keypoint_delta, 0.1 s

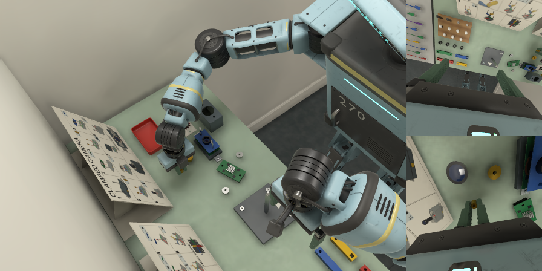R -183 1148 634, 1 100 0, 81 -1 58, 13. L 120 803 305, 0 100 0, -58 0 81, 110. Base. Camera 1208, -8 83 55, 100 9 0

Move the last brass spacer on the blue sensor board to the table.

R492531494508500507487500492 L500500500 B500500500
